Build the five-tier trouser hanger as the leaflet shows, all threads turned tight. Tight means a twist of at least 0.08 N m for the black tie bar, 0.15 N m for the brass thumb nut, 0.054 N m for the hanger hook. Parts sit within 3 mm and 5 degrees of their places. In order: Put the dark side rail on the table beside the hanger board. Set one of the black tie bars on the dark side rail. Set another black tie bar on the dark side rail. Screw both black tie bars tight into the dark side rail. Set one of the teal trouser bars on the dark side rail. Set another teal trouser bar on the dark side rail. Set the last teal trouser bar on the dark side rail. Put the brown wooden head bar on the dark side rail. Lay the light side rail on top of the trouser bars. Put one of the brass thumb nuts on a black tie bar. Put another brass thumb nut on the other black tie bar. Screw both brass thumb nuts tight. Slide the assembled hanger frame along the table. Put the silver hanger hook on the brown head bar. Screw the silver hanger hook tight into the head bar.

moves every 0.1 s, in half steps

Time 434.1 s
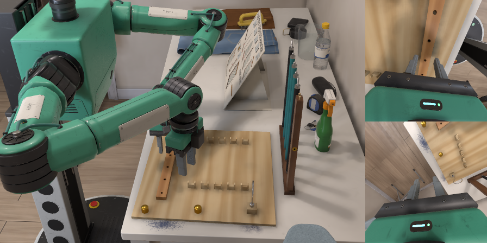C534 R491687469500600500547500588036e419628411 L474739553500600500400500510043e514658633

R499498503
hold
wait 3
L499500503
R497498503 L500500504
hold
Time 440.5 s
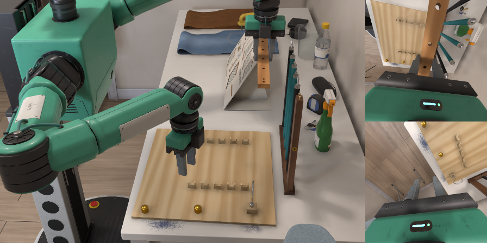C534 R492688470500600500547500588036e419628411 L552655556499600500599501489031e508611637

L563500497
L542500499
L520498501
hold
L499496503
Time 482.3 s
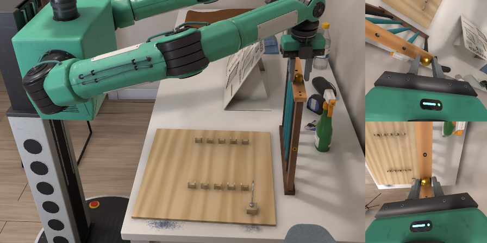C534 R572661531500600500599500514032e491611482 L579661596500600500467500594032e511631655

R497498499499380498500 L497498499500380500500
R496498500499380498500 L496498500500380500500
R496498500499380498500 L496500500498380501500e503502492
R498500501499382498500 L497498499500382500500
R498498501499382498500 L498496501500382500500
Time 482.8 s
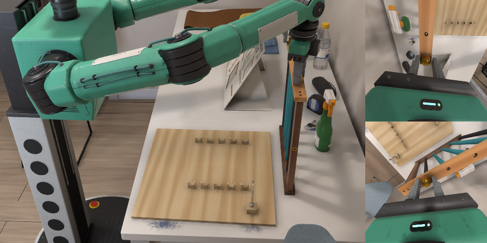C534 R572661531501600500534500594032e492615481 L579661596500600500401500516032e511630655

R497498499499380498500 L497498499500380500500e504500488
R497498499499380498500 L497498499500380500500
R497498499499380498500 L496498500500380500500e503498490
R496498500499380498500e504506505 L496498500498382501500
R496498500499382498500 L498498501500382500500
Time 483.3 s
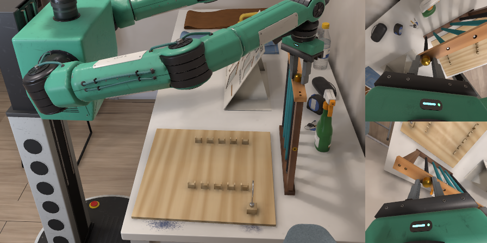C534 R572661531501600501433500574032e493617480 L579661596500600500440500420032e511630655

R496496501499380498500 L496498501500380500500
R498498501499380498500 L496500500500380500500e502500493
R498500501499380498500 L497498499498380501500
R497500499497380499500 L497496499498380501500
R496498500497380499500 L497498499500380500500e504502488
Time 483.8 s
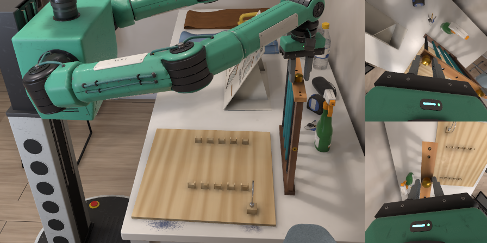C534 R572661531501600501403501475032e493619480 L579661596499600500543500410032e511630654

R496498500500380500500 L497498499500380500500
R497498499500382500500 L496496500500380500500
R497498499499382498500 L496498500500380500500e502498493
R496498500499382498500 L497498499500382500500
R496498500499386498500 L497498499500388500500
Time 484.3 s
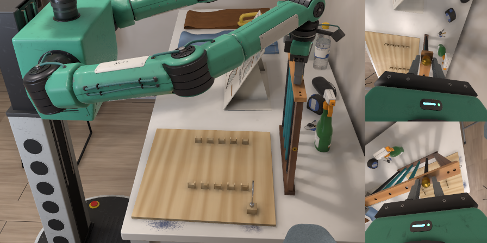C534 R572661531500600501476501403032e494622480 L579661596499600500600501495032e511630654

R497498499499424498500 L496498500500424500500
R497498499500474500484 L497498499500474500484
R497498499500538500500 L498498501499538498500e499496498
R498498501500590500500 L497498499499590498500
R497498499501616502500 L496498501500616500500
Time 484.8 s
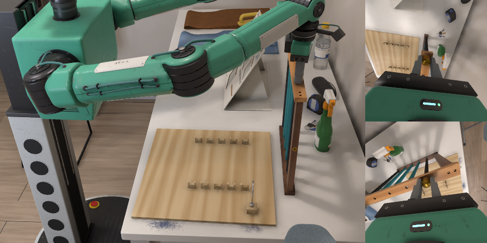C534 R572661531501600501458501409022e494622480 L579661596499600500597501476022e511630655

R497498499501620502500e499492509 L496498501500620500492
R497498499501620502492 L496498501500620500500
R496498500501620502500 L496498501500620500500e503498490
R497498499500622500500 L497498499500622500500
R498498501500620500500 L498498501500620500500
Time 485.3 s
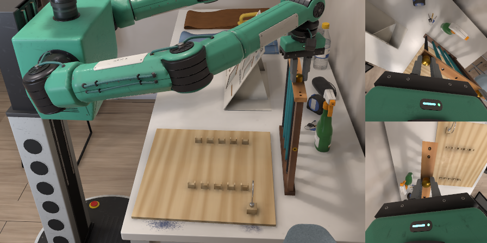C534 R572661531501600501400501496022e493619480 L579661596499600500523500403022e511630654

R498498501502620499500 L496498501499620498500e502500495
R498498501502620499500 L496498500499620498500
R496498500503620501500 L496498500500620500500
R496498501501620502500 L496498501502622499500e502500493
R497498499501620502500 L498498501500622500500
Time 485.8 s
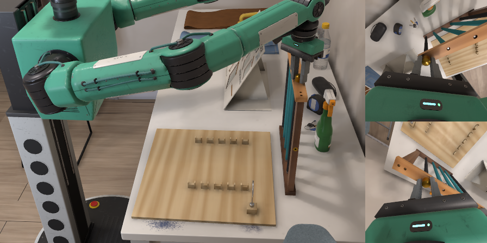C534 R572661531501600500449500586022e493617480 L579661596499600500424500435022e511630654

R497498499501622502500 L498498501500620500500
R497498499503622501500 L496498500500620500500e503500490
R496498500500620500500e501490513 L496498500499620498500
R496498500500618500500 L496498500499620498500
R497498499501620502500 L496498501500620500500
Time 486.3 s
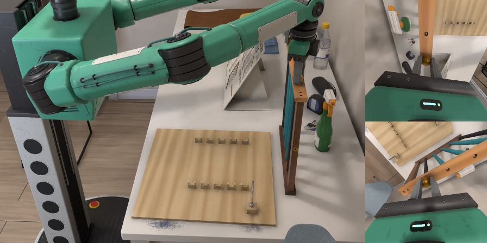C534 R572661531501600500553500585022e492614481 L578661596499600500407500537022e511630655

R497498499501620502500 L498498501502620499500e500500494
R497498499501622502500 L498498501499620498500
R497498497500622500500 L496498500499620498500
R497498497501620502500 L496498500500620500500e503500490
R497498497501620502500 L497498499500622500500
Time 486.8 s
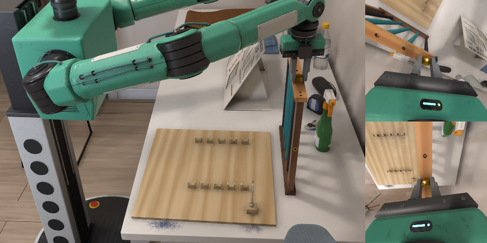C534 R572661531500600500600500491022e491612482 L578661596499600500490500599022e511630655

R497498497501612502500e499488515 L498498501500612500500
R497498497501572502500 L497498499499572498500
R495498498500528500500
hold
L497498499500500500500
L498498501
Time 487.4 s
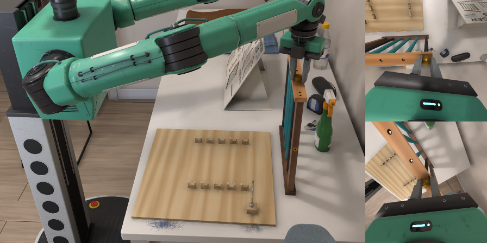C534 R572661531500600500587500451022e491609483 L579661596499600500532501595022e511631655

hold
R497498499500492500510 L496498501500492500510
R497498497500452500500 L496498500500452500500
R497498499500406500500 L497498499500408500500e503498490
R497500499499384498500 L497498499500386500500
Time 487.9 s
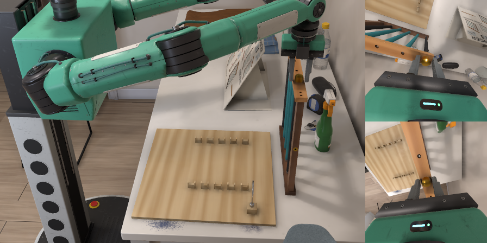C534 R572661531500600501600500493032e491610483 L579661596499600500488500599032e511631655

R496500500499380498500 L497498499500380500500
R496498500499382498500 L496498500501380502500e504500488
R497496499499380498500 L497498499501380502500
R497498499499382498500 L497496499500382500500e503498490
R497500499499382498500 L497500499500382500500
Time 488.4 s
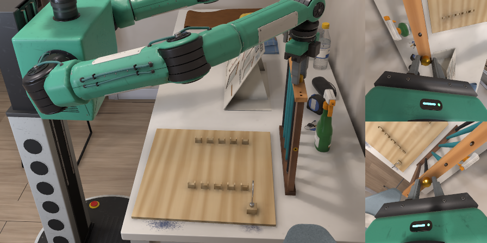C534 R572661531500600500554499584032e492614481 L579661596499600500407499537032e511630654

R496498501499380498500 L496498500500380500500e500498496
R497498499499380498500 L496498500500380500500
R496498500499380498500 L498496501500380500500
R497500499499380498500 L498498501499380503500e504502488
R498498501499380498500 L497498499499380503500
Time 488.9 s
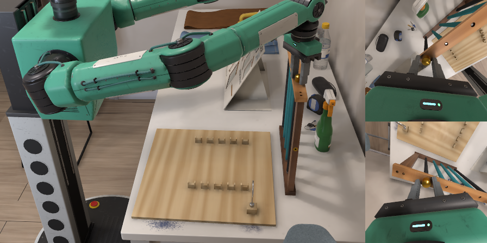C534 R572661531501600501450500587032e493617480 L579661596499600499425499434032e511630654

R498498501499380498500 L496498500500380500500
R496496500499382498500 L496498500500382500500e503498492
R496498500498382501500 L496498500500382500500
R497498499497380499500 L497496499500380500500
R498500501499380498500e505506507 L498500501501380502500e499500492
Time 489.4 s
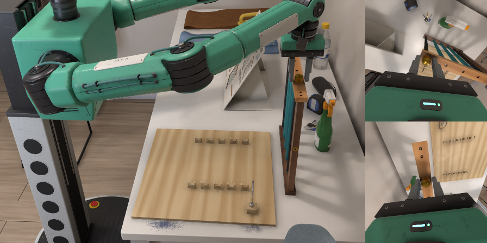C534 R572661531501600500400501497032e494620481 L578661596499600500522500402032e511630655

R497498499500380500500 L498500501499380503500
R496496500500380500500 L497498499500380500500
R496498500499382498500 L496498500500382500500e500502496
R497500499499380498500 L496498500500380500500
R497500499500380500500 L497496499500380500500
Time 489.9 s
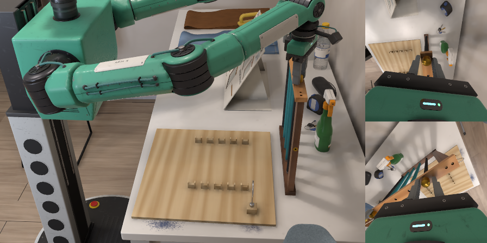C534 R572661531501600501456501410032e494621480 L578661596499600500597501474032e511630655

R496498501500388500500 L497498499500388500500e503498490
R497498499499424498500 L497498499500424500500
R497498499499474498484 L496498501500474500484
R496496500500540500500 L496498501500538500500
R496498500501590502500 L498498501500590500500
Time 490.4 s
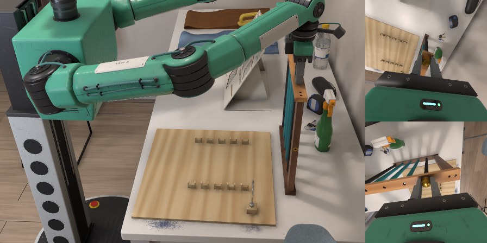C534 R572661531500600501478501402022e494622480 L579661596499600500600501497022e511630655

R497498499501616502500 L497498499499616498500
R497498499501620502492 L497498499499620498500e500500496
R497498499500620500500 L496498500499620498493
R497498499500620500500 L496498500500620500500
R497498499501620502500e499490509 L496498500500620500500e500500489
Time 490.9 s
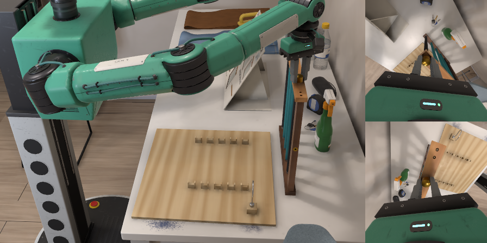C534 R572661531501600500403501474022e494621480 L579661596499600499544500410022e511630655

R497498499501622502500 L497498499499622498500
R497498499500620500500 L497498499499620498500
R497498497500620500500 L497498499499620498500
R497498497500620500500 L496498500499620498500e503498492
R496498500501620502500 L496498500499622498500
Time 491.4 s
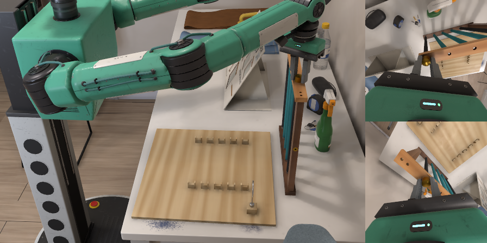C534 R572661531501600500432500574022e493618481 L578661596499600499441499419022e511630655

R496498500501622502500 L496498501499622498500
R497498499501620502500 L498498501502620499500e502498489
R497498499501620502500 L498498501502620499500
R496498500501620502500 L498498501501620497500
R496498500500620500500 L496498501499620498500
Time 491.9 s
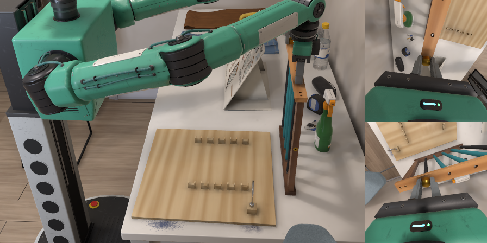C534 R572661531500600500534500594022e493616481 L578661596499600500401499516022e511630654

R496498500500620500500e500488511 L496498501499620498500e502500495
R496498500501620502500 L498498501499620498500
R496498500501622502500 L498498501499620498500
R497498499501620502500 L498498501499620498500e500500496
R497498499500620500500 L498498501499620498500
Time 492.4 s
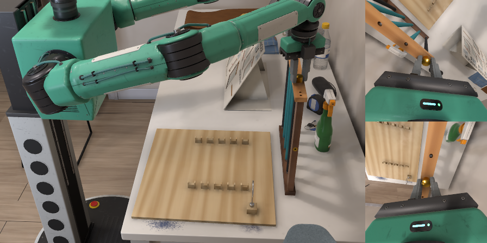C534 R572661531500600500599500514022e492612482 L578661596499600500468500595022e511631654

R496498500500620500500 L498498501499622498500
R496498500501614502500 L498498501499614498500
R497498499501574502500 L497498499499572498500e500498496
L497498499499528498500
R496498500500504500500
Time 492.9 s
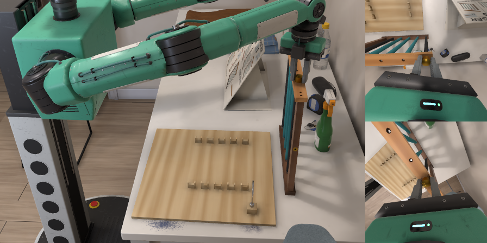C534 R572661531500600500587500451022e491610483 L579661596500600500532500595022e511630655

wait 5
L498500501
hold
hold
R497498499500452500510 L498500501500450500510
R497498499500404500500 L498500501500402500500
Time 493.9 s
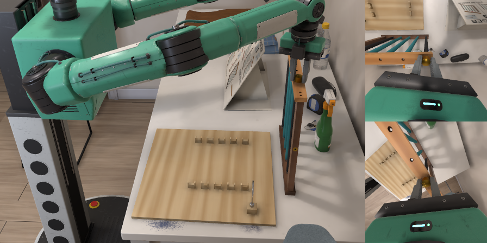C534 R572661531500600500592500462030e491610483 L579661596500600500520500598031e511631655

R497498499500382500500 L497498499498382501500e502500493
R497498499500380500500 L497498497498382501500
R496496500499380498500 L496496500500382500500
R496498500499382498500 L496498500501380502500e503500490
R497500499500380500500 L497498499501378502500
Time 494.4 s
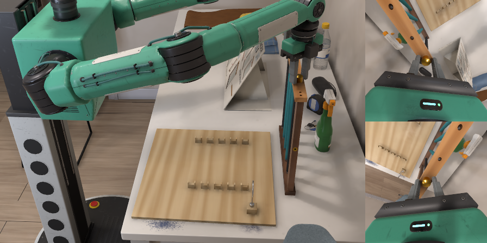C534 R572661531500600500578500563032e492614482 L579661596499600500423500564032e511631655

R498498501500380500500 L497498499500380500500
R498498501500380500500 L497498499500380500500e503500490
R496498500499382498500 L498498501500382500500
R496498500501380497500e506510504 L498496501500382500500
R497498499502380499500 L496498500498380501500
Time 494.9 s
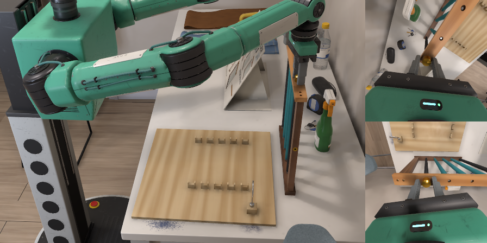C534 R572661531500600500481500598032e493617481 L579661596500600500407500463032e511631655

R497498499500380500500 L496498500498380501500e503498492
R497498499499382498500 L498500501500382500500
R496498500499382498500 L498498501500382500500
R496498500500380500500 L496498500498380501500e503500492
R497500499500380500500 L496498500499380503500
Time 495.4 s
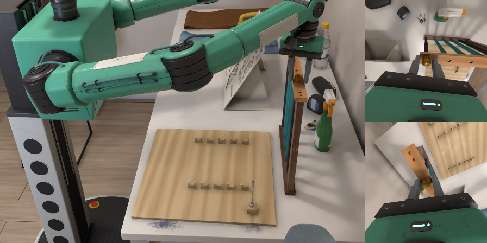C534 R572661531500600500404500528032e493619481 L579662596500600500490500400032e511631655

R498498501499382498500 L497496499501382502500
R497498499499380498500 L497498499500380500500e503500490
R497498499500380500500 L497498499500380500500
R496498500500382500500 L496498500500380500500
R496498501500380500500 L496498500500380500500e502500493
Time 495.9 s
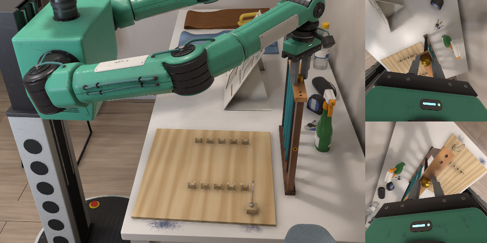C534 R572661531500600500430500429032e494621480 L579661596499600500583501445032e511631654

R497498499499380498500 L497498499500382500500
R497498499499386498500 L497496499500388500500
R497498499500424500500 L497498499500424500500
R498498501500474500468 L497498499499474498468
R496498501500538500500e502494510 L496498501499536498500e501498497
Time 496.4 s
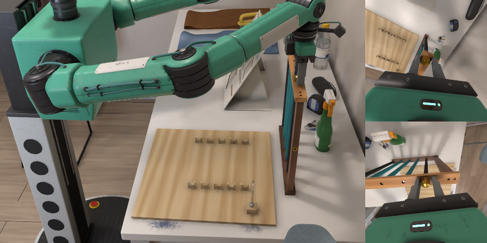C534 R572661531500600501498501400027e494623480 L579661596499600500599501517024e511631654

R496498500500588500500 L496498501500588500500
R497498497500612500500 L496498501500612500500
R497498499501616502500 L498498501500616500500e503500490
R497498499501618502500 L498498501500618500500
R496498500500618500500 L498498501502618499500
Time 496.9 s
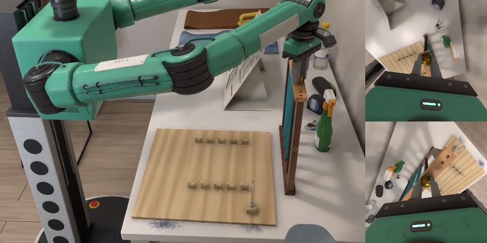C534 R572661531500600500419500442022e494620481 L579661596499600500572500431022e511630655

R496498500500616500500 L496498501501616497500e503500492
R496498500500616500500 L496498501499616498500
R497498499501616502500 L498498501500616500500
R497498499501616502500 L498498501500616500500e503498490
R497498499501616502500 L497498499499616498500
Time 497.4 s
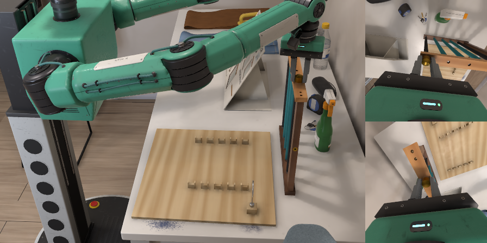C534 R572661531500600500409500541022e493619481 L579661596499600500476499403022e511631654

R496498500500616500500 L496498500499616498500
R496498500500616500500 L496498500501616497500
R497498499501616502500e501490513 L498498501502616499500e499498492
R497498499501616502500 L498498501502616499500
R497498499500616500500 L498498501499616498500
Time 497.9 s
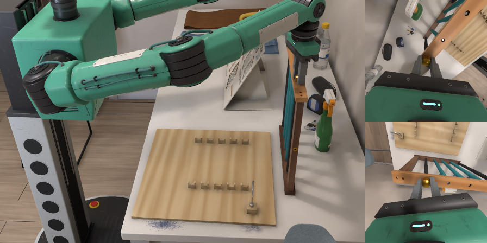C534 R572662531500600500491500600022e493616482 L579661596499600500404499473022e511631655

R497498499500616500500 L496498500499616498500e502500495
R497498499500618500500 L496498500501616497500
R497498499500616500500 L496498500501616497500
R497498499500616500500 L498498501501616497500
R497498499500616500500 L498498501499618498500e500498496
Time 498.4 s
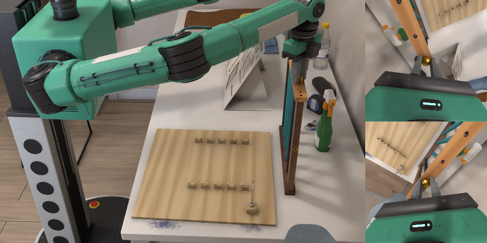C534 R572662531500600500582500557022e492614482 L579661596499600500428500570022e511631655

R497498499500618500500 L498498501499618498500
R497498497500618500500 L497498499499616498500
R497498497502608499500 L497498499501608497500
R497498499502570499500 L496498500500570500500
L496498500500528500500
